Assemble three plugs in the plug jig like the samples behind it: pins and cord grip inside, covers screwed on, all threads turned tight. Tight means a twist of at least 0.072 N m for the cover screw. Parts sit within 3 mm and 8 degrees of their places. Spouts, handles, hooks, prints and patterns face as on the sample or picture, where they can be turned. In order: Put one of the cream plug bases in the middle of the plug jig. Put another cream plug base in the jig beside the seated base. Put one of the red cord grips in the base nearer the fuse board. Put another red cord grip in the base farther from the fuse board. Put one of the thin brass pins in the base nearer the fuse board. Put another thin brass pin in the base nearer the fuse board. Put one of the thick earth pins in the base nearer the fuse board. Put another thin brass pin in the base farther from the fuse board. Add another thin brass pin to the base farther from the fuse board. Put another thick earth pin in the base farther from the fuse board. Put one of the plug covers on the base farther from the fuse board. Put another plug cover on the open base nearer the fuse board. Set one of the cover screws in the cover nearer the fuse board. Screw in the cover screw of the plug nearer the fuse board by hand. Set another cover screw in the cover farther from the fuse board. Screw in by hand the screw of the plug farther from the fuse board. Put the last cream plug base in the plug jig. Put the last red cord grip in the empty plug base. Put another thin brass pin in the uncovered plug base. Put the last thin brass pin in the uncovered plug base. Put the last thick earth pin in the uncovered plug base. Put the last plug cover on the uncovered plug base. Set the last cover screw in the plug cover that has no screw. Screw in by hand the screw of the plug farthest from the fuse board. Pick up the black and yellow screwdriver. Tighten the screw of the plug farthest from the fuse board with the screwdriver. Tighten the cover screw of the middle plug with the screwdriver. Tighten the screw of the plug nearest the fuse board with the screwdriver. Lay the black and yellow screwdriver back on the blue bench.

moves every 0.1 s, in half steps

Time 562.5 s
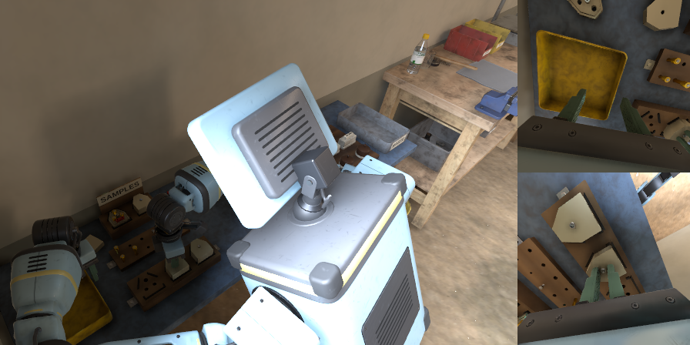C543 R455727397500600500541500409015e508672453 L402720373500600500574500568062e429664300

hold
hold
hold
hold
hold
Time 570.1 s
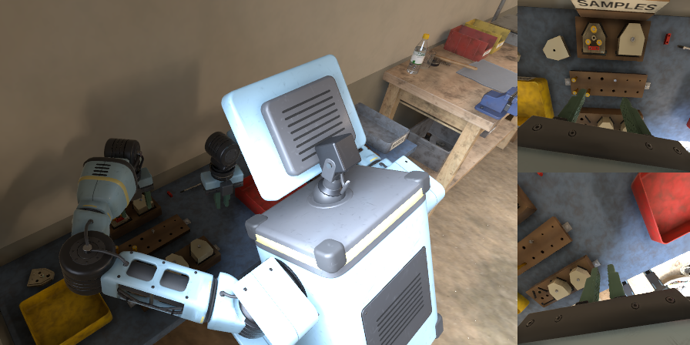C543 R487706435500600500591500541016e548658482 L427706428500600500585500552062e429656349

hold
hold
hold
hold
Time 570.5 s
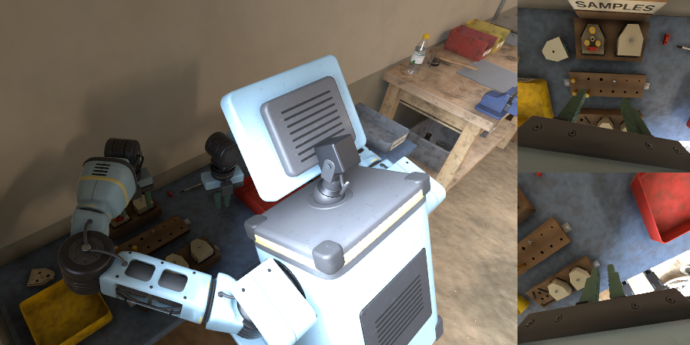C543 R486707434500600500591500541016e548658482 L426707427500600500585500552062e429656349

hold
hold
hold
E510500
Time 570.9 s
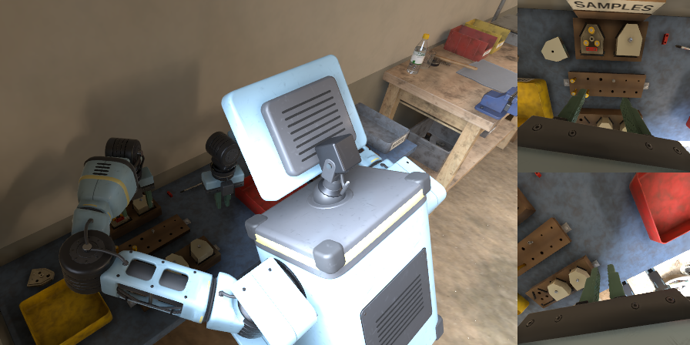C543 R487706434500600500591500541016e548658482 L426707427500600500585500552062e429656349

E536501
E569502
E596503
E607503
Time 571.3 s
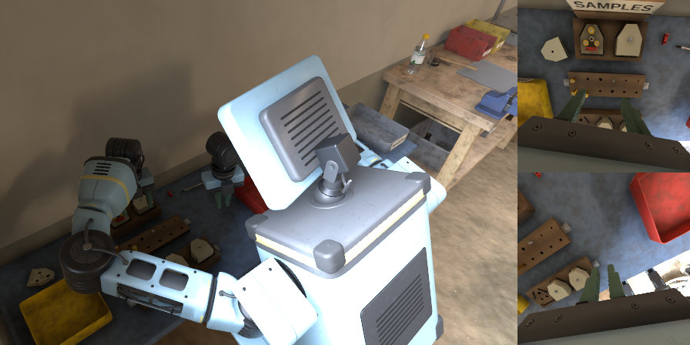C543 R487706435500600500591500541016e548658482 L426707427500600500585500552062e429656349

E597502
E568502
hold
hold
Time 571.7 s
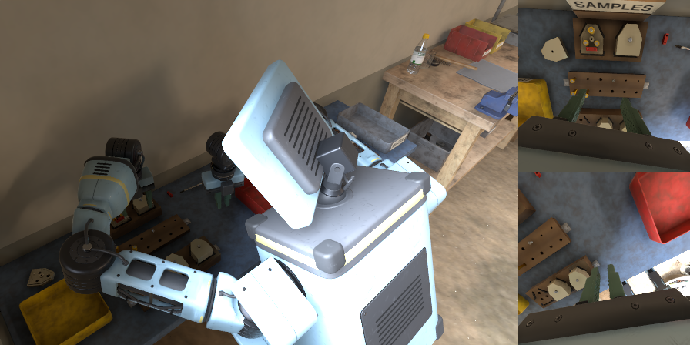C543 R487706434500600500591500541016e548658482 L426707427500600500585500552062e429656349

hold
hold
hold
hold
R503494503 L495494497500498500500
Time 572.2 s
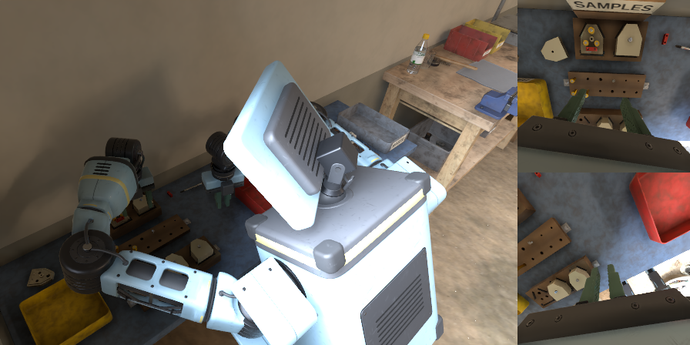C543 R487706435500600500591500541016e548658482 L426706427500600500585500552062e429656349

R508492508 L485490491500492500500
R524506521 L461500477500478500500
R540526537 L437516462500466500500
R552540551 L420526452500458500500
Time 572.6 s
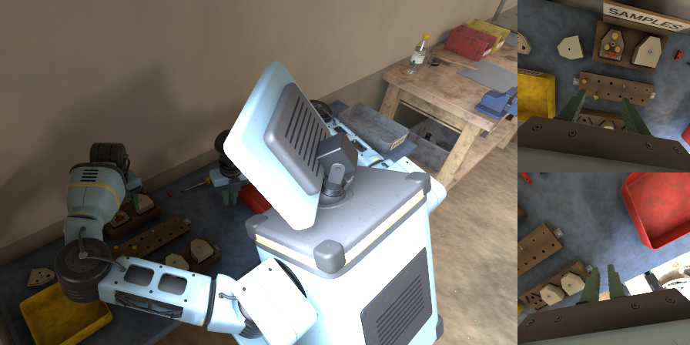C543 R493709440500600500591500541016e553659486 L416708421500600500574500567062e428657345

R557544556 L410528447500452500500
R555544552 L407528443500450500500
R546542544e554516532 L407528443500450500500e496508474
R527534526e534510518 L408528445498450500500
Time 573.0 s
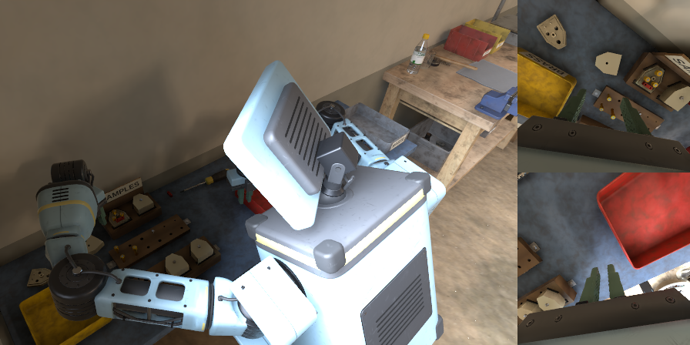C543 R504718451500600500591500541016e566665495 L396714409501600500544499590062e428661339

R511524510e512512507 L408528445499448502500
R502514501 L406530446500448502500
L405530444500450500500
L410530447500452500500
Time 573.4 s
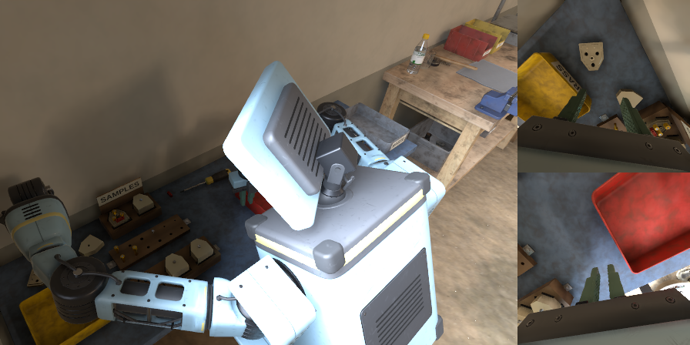C543 R505721451500600500591500541016e568667496 L375720397501600500507500600062e427664339

L415538449499454502500
L428552459499462502500
L447560472500474502500
L472554487500486502500
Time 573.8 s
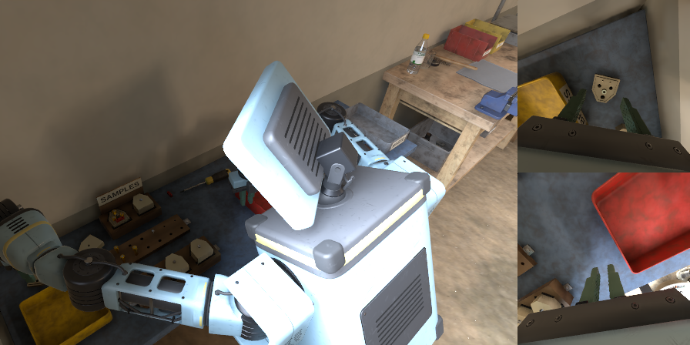C543 R505721451500600500591500541016e568667496 L361731389500600500481500598062e428671348

L491538496
L500518502
L500504502
hold
hold
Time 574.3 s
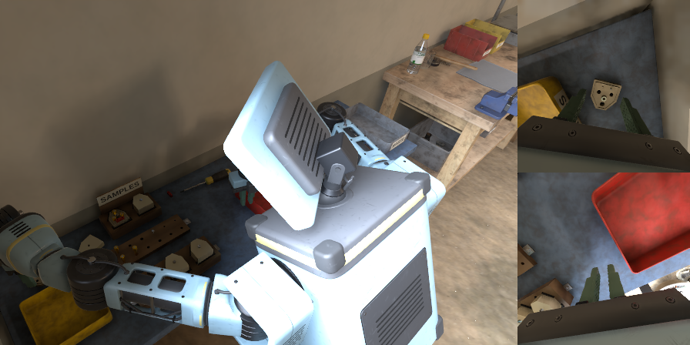C543 R505721451500600500591500541016e568666496 L361735389500600500481500598062e428674350

hold
L498506500500502500500
L499514502
L497522505500502498500
L497526505
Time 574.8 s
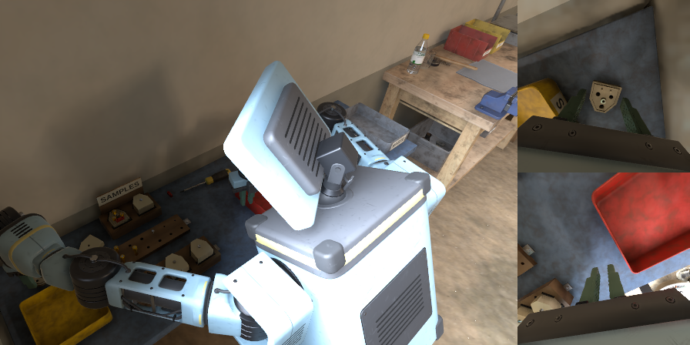C543 R505721451500600500591500541016e568667496 L361737389500600500482500598062e429675354

L499522502498502500500
L500516498
L500508498
hold
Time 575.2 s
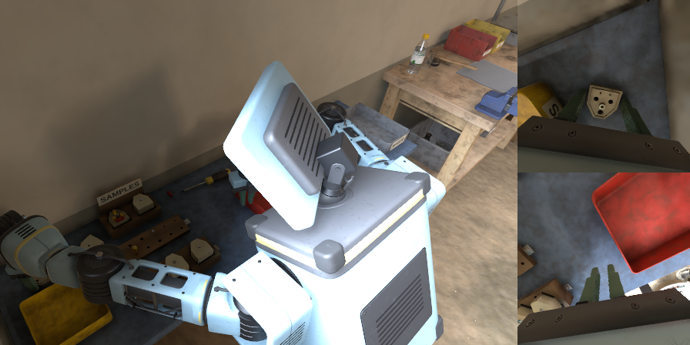C543 R505721451500600500591500541016e568667496 L360741390500600499483501599062e429678356

hold
L500500500500500500460
L500500500500500500460
L500500500500500500460
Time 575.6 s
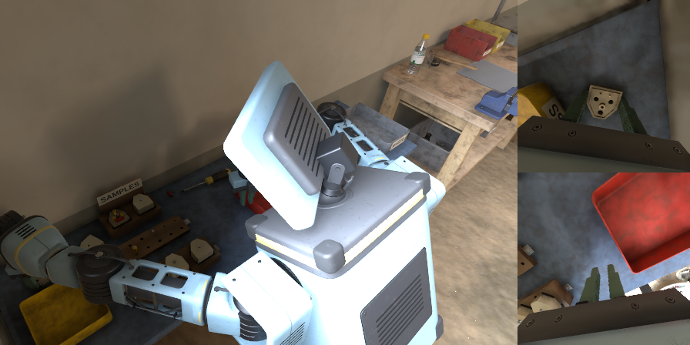C543 R505721451500600500591500541016e568667496 L360741390500600499483501599053e429678356

L500500500500500500490
L500500500500500500490
L500500500500500500490
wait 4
L500486500
L500470500500498500500
L510448499500490500500
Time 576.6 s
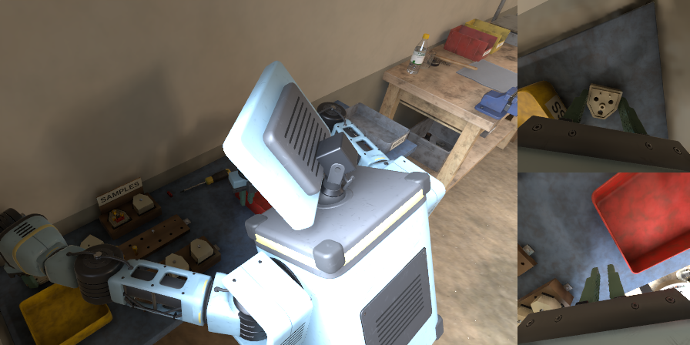C543 R505721451500600500591500541016e568667496 L360738390500600499482501598053e429676355

L522434498500482500500
L538438496502472500500
L554458494502460500500
L563470494500452498500e503474421
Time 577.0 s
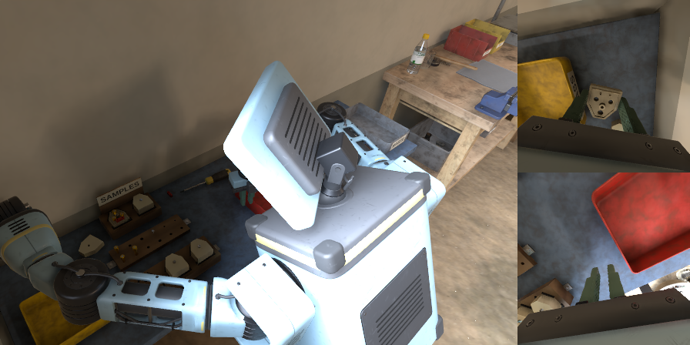C543 R505721451500600500591500541016e568667496 L366727389500600500466500594053e427668338

L573480494500444498500e505476429
L585490493500436498500e508490426
L595498492500430500500e509498430
L601502491500426500500e512500433
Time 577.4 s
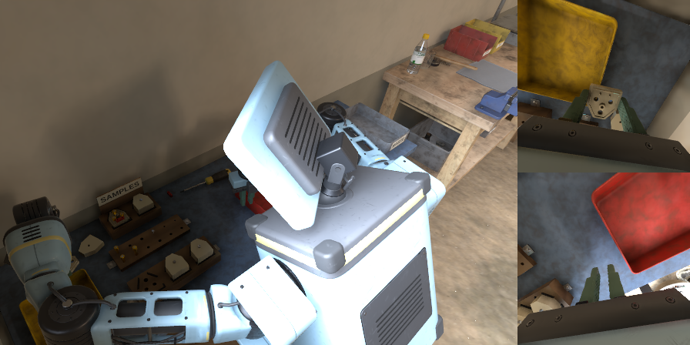C543 R505721451500600500591500541016e568667496 L386724387499600500425500566053e428665322

L603500492500424498500
L605502492500422498500
L605498492500422500500
L607500491500422498500
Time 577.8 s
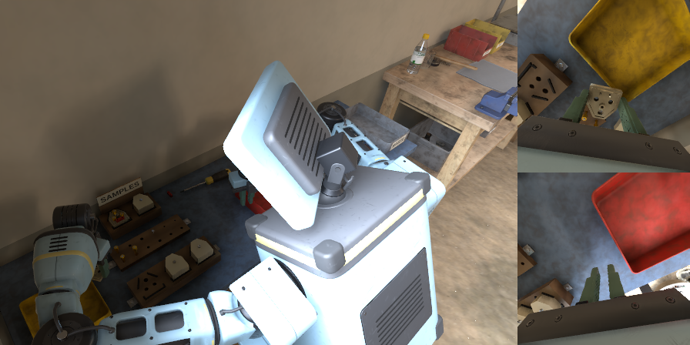C543 R505721451500600500591500541016e568666496 L408723385499600500401499514053e432666310

L609500491500420498500
L609502491500420498500
L603504490500424500500e506500482
L593510491500430498500e502498491
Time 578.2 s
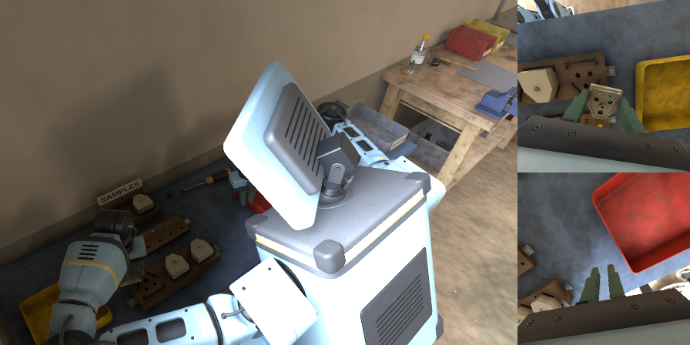C543 R505721451500600500591500541016e568666496 L431724382499600500410499457053e434667304

L579516494500440498500e501500498
L548524496500464498500
L518528499500486500500
L502520500
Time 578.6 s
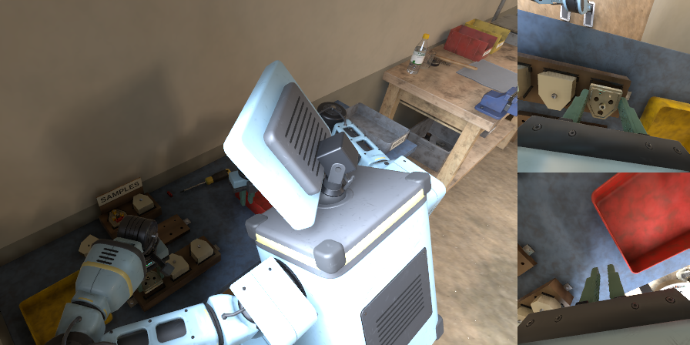C543 R505721451500600500591500541016e568666496 L442727381500600500425500434053e434667304

hold
hold
hold
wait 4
L498508500
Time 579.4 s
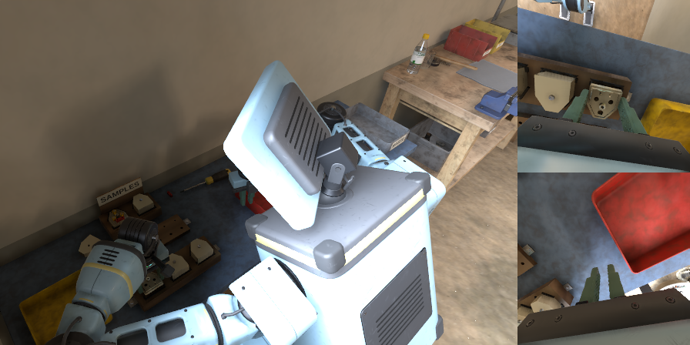C543 R505721451500600500591500541016e568666496 L442729381500600500426500433053e434668304

L498516500
L498520500500500498500
L498516500
L500510500
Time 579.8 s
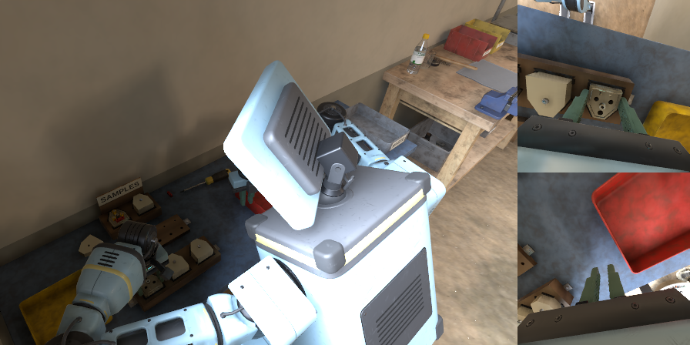C543 R505721451500600500591500541016e568666496 L442733382501600500426500433053e434669305

hold
hold
L502502500498500500510
L502502500498500500509
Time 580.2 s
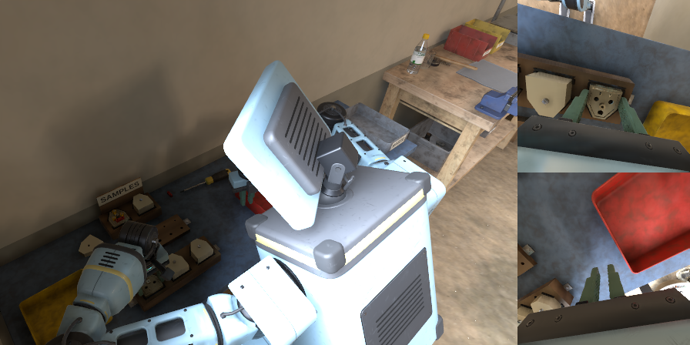C543 R505721451500600500591500541016e568666496 L442733382500600500426500433054e434669304

hold
hold
L500500500
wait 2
L500488500
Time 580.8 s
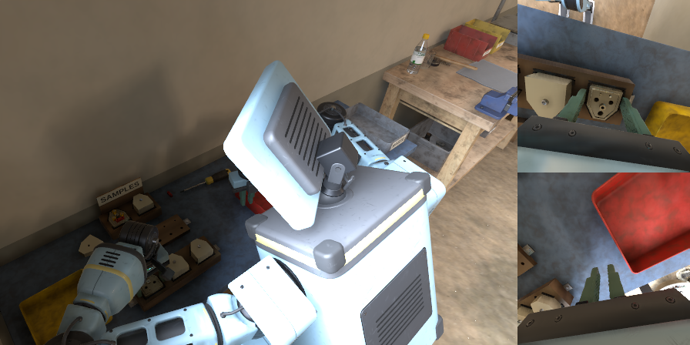C543 R505721451500600500591500541016e568666496 L442733382500600500426500433062e433669305

L499474504500502500500
L499462527501514498500
L497460552500526498472
L494470582500538500500e474474583
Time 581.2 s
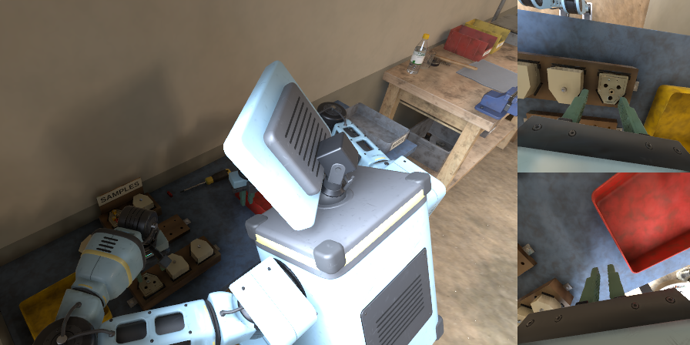C543 R505721451500600500591500541016e568666496 L442725389501600500417501444047e432666310

L495486600500548500500e475474603
L494494607500552500500e481480610
L494500607500550500500e488486608
L495500609502550500500
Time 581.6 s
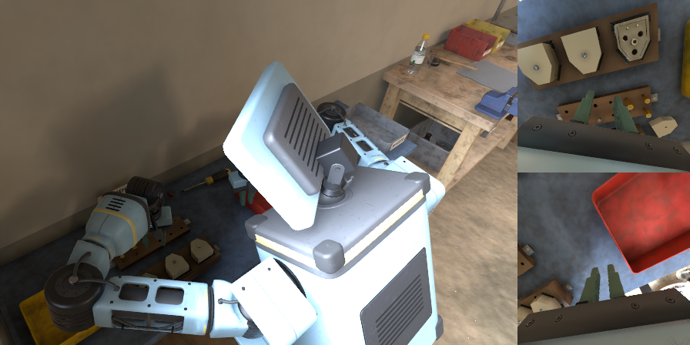C543 R505721451500600500591500541016e567667496 L441724413501600499402501479034e428662334

L495500609502552501500
L495500609502552501500
L494500607500550500500
L492500607500550500500
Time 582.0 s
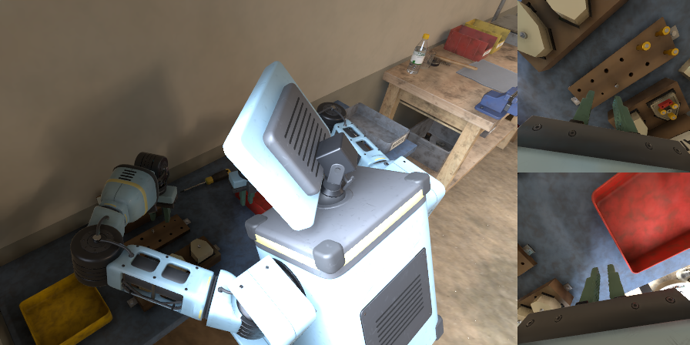C543 R505721451500600500591500541016e567667496 L440724436501600499401501517034e430662357

L493500609502552500500
L493500609502552501500
L494502607502550501500
L494506598502546501500
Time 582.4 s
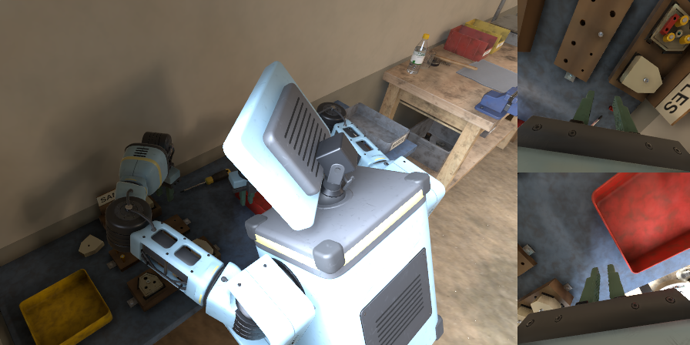C543 R505721451500600500591500541016e567667496 L439724460501600500415501553034e439665380

L492512589502542501500
L493526576500538502500
L495546561500530500500
L496554540502520500500
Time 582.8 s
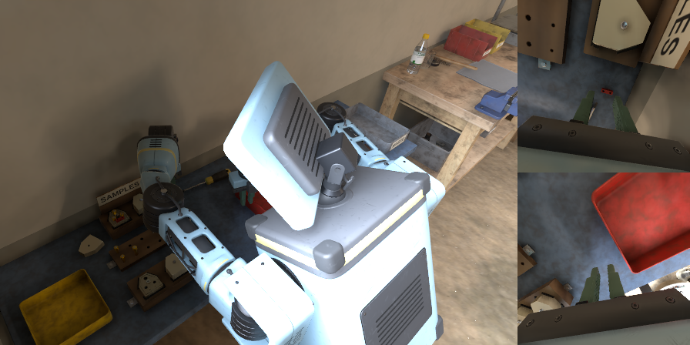C543 R505721451500600500591500541016e567667496 L439731475501600499431501573034e453671398

L496544517
L494526501500502502500
L498510499
hold
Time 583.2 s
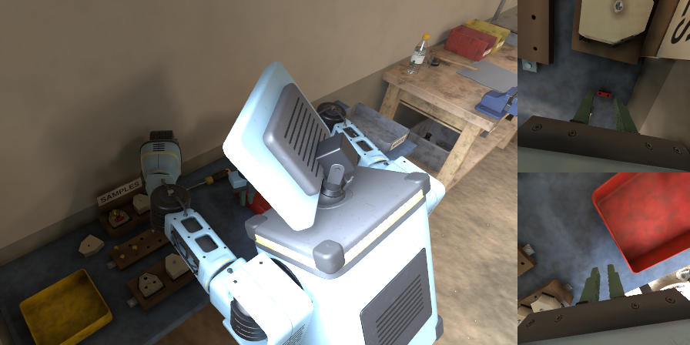C543 R505721451500600500591500541016e567667496 L438736476500600500433500574034e457674401

hold
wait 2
L498510500500498500500
L498520500
L500524500500498500500
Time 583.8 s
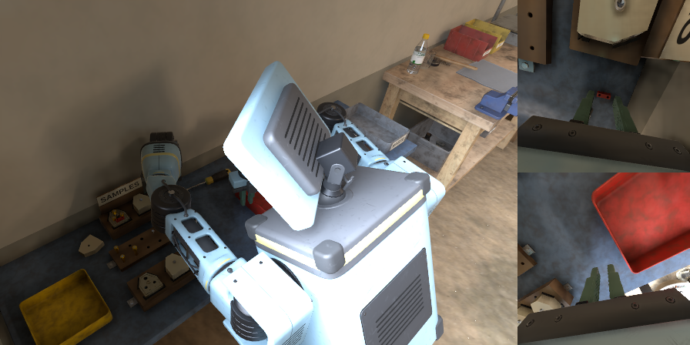C543 R505721451500600500591500541016e567667496 L438738476500600500432500574034e457676402

L500518500
L500512500
hold
hold
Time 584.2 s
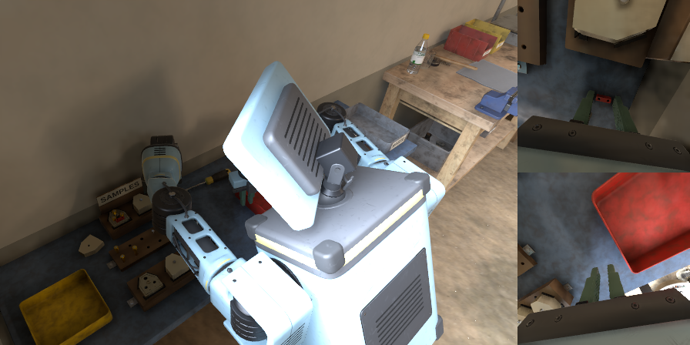C543 R505721451500600500591500541016e567667496 L438741476500600500432500573034e457677402

L500500500500500500466
hold
hold
hold
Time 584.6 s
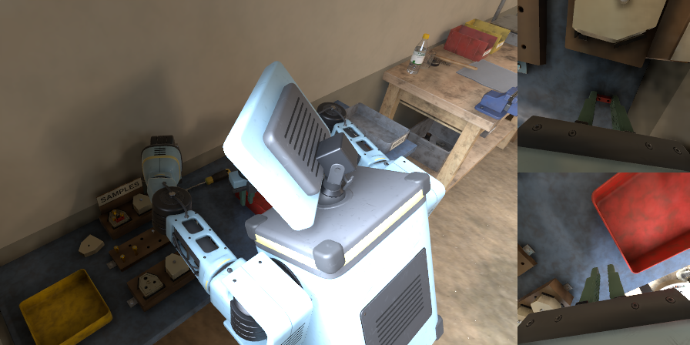C543 R505721451500600500591500541016e567667496 L438741476500600500432500573025e457677402

hold
hold
L500486500
L501470498
L501444489500494500500
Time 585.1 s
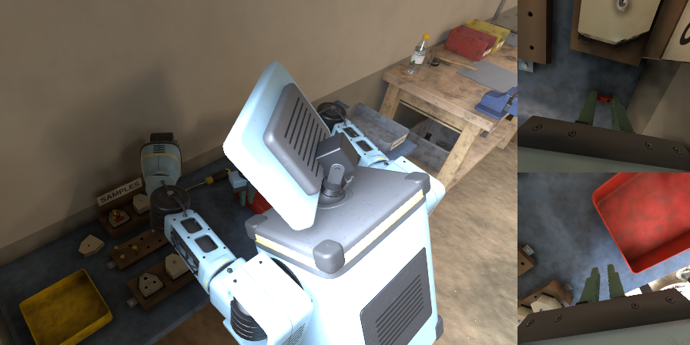C543 R505721451500600500591500541016e567667496 L438737476500600500432500573025e456675401

L502428475500486500500
L502434452500476500500e443448438
L505454433500466500500
L505472416500460498500
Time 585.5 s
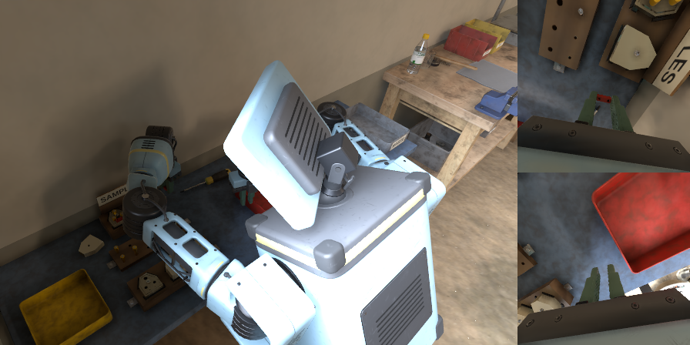C543 R505721451500600500591500541016e568666496 L439724464499600501418499558025e445665389

L508488401498454499500
L507496391498450499500
L509500388500448500500
L509500388500448500500
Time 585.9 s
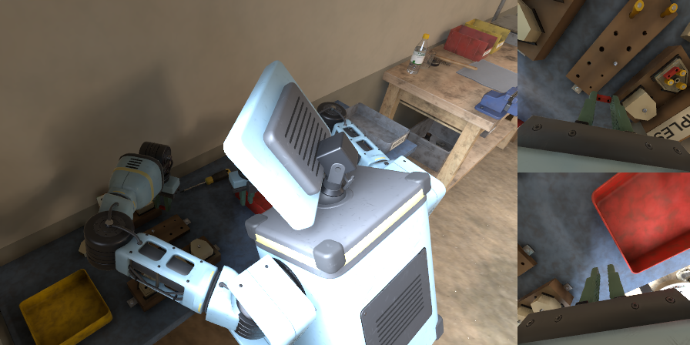C543 R505721451500600500591500541016e568666496 L440723444499600501404499529025e433662366

L508502386498448499500
L508502386498450499500e479492394
L509502388500450498500
L509502388500448498500
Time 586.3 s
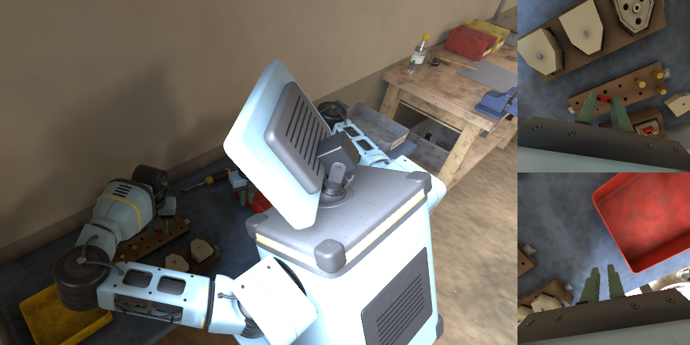C543 R505721451500600500591500541016e568666496 L442723417500600501401500486025e428661343

L508504386498448499500
L507502389498448500500
L507502389498448500500
L508502393498452499500
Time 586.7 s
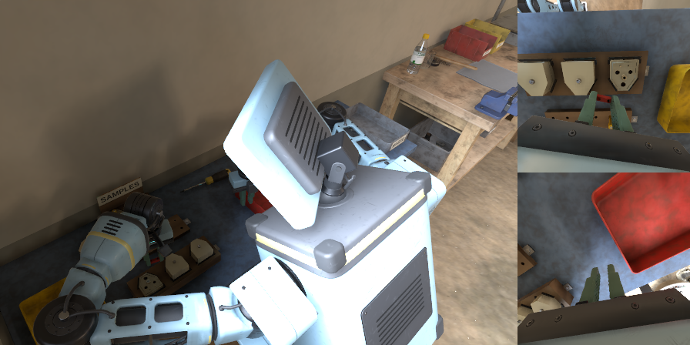C543 R505721451500600500591500541016e568666496 L443723393500600500414500450025e429663319

L508504403500456498500
L506510426500466500500
L502520460498482500500
L500522485498494500500
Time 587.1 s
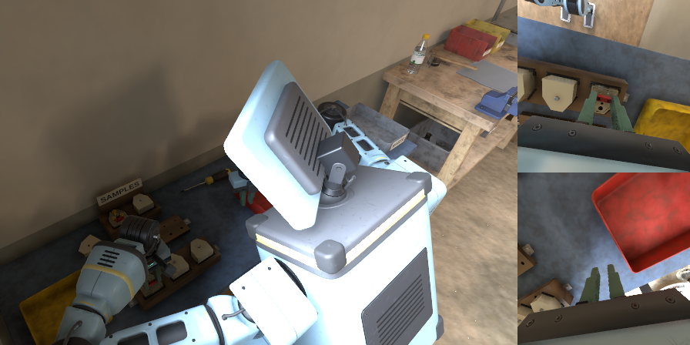C543 R505721451500600500591500541016e568666496 L444725380500600500425500433025e435667302

hold
L500502500500500500500
hold
hold
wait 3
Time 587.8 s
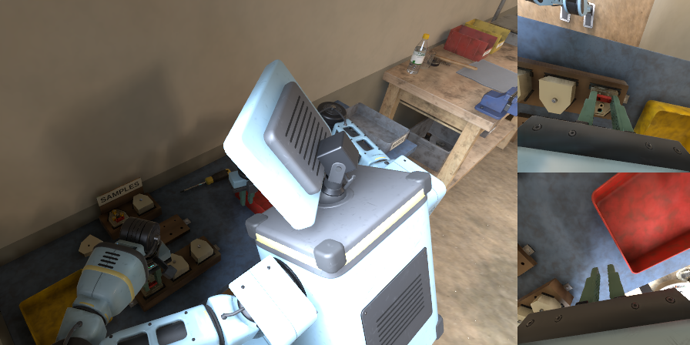C543 R505721451500600500591500541016e568666496 L444727379500600500426500433025e435668302

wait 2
L499508502
L499516502500500498500
L498518500
L500516500
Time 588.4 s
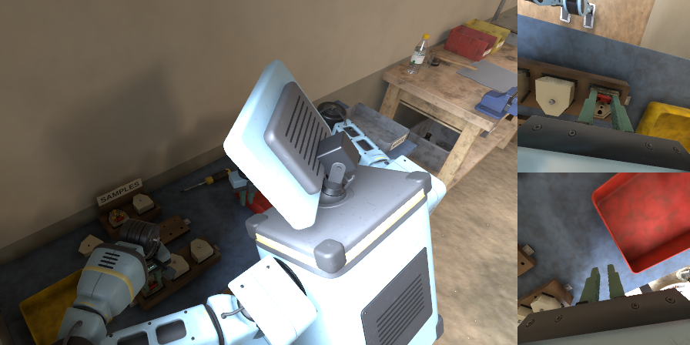C543 R505721451500600500591500541016e568666496 L444729380501600500426500433025e434668303

hold
L500504500
hold
hold
L500500500500500500510
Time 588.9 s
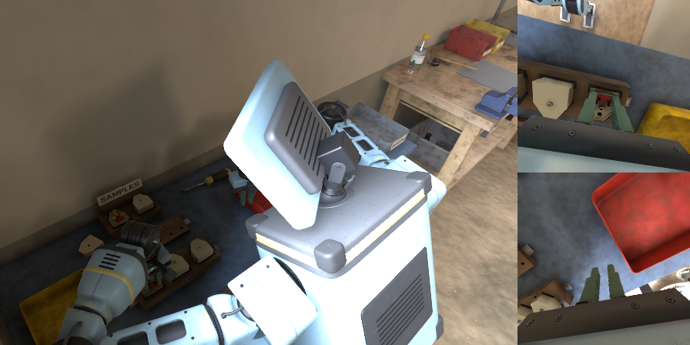C543 R505721451500600500591500541016e568666496 L444730380501600500426501433025e434669303

L500500500500500500507
hold
hold
hold
hold
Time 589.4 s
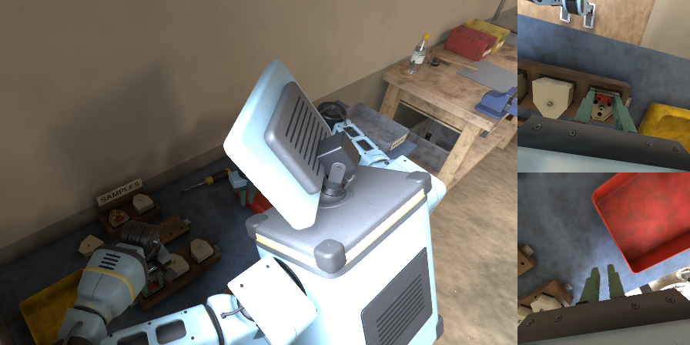C543 R505721451500600500591500541016e568666496 L444730380501600500426501433032e434669303

L500490500
L497478503
L482472517
Re500498500 L465472534e488480532
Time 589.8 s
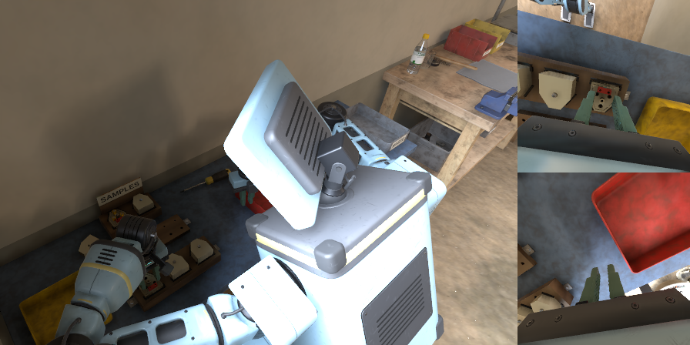C543 R505721451500600500591500541016e568666496 L441726382501600500426501433032e434668304

L447480551e479480549
L433492562500500500489e480484561
L429500568e480488567
L427500568500500502500e482488568
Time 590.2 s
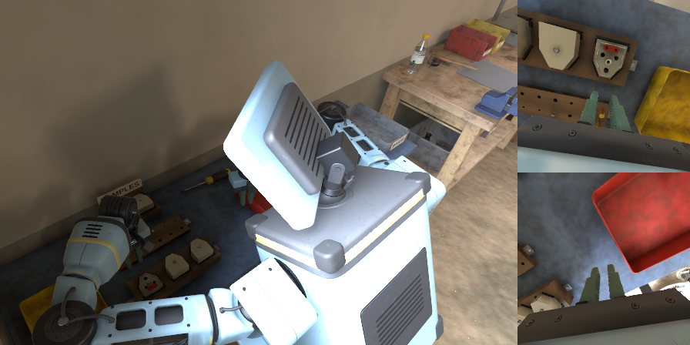C543 R505721451500600500591500541016e568666496 L427724396501600500426501433021e430664316

L429500568
L430500565
L437506559
L447510551
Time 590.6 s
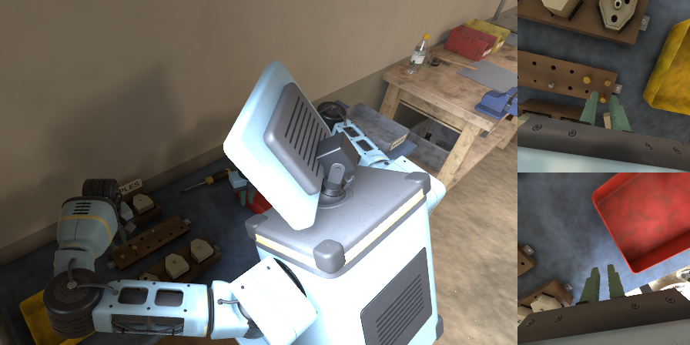C543 R505721451500600500591500541016e568666496 L414724408501600500426500433021e427663332

L467518531
L486520512
L498514500
hold
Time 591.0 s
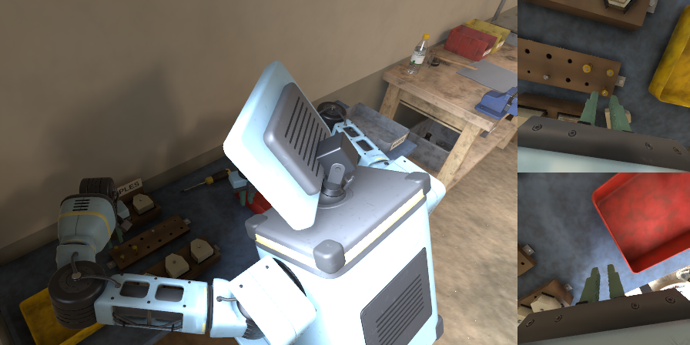C543 R505721451500600500591500541016e568666496 L410728412500600500426500433021e427665337

hold
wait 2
L498510499
L498520499
L498524500500498500500
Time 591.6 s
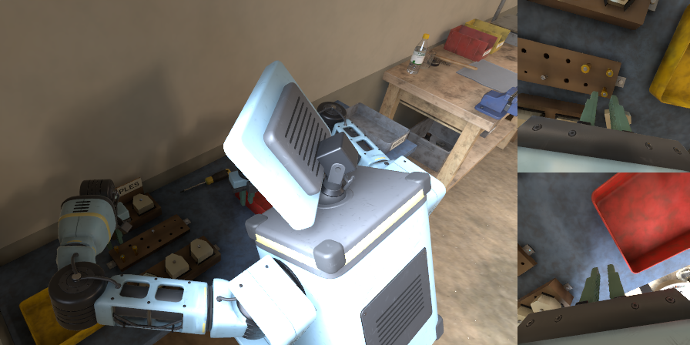C543 R505721451500600500591500541016e568666496 L410730412500600500426500433021e427665337

L500522500
L500514500
hold
hold
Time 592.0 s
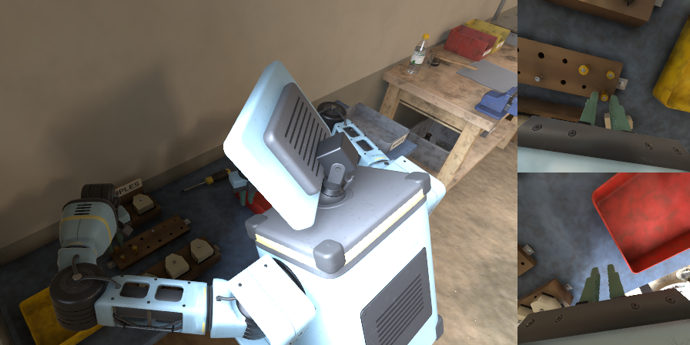C543 R505721451500600500591500541016e568666496 L410733412500600500426500432021e427667337

L500500500500500500479
hold
hold
hold
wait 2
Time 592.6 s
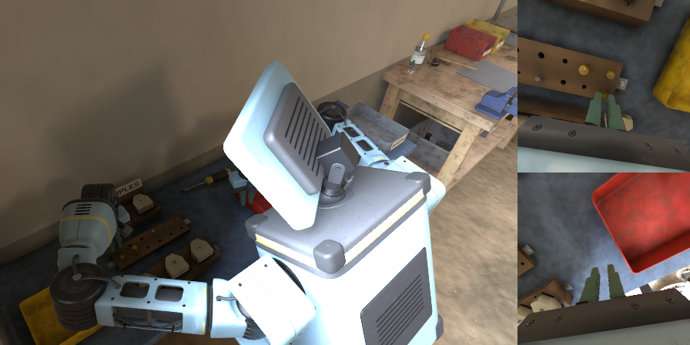C543 R505721451500600500591500541016e568666496 L410733412500600500426500432010e427667337

L500488500
L502474500e501482498
L505454495
L513440486
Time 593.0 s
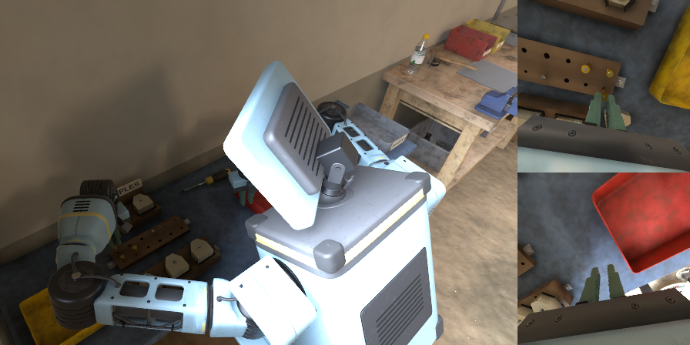C543 R505721451500600500591500541016e568666496 L410727412500600500426500432010e427664336

L532446465
L554460443
L565478430
L569488429500502498500
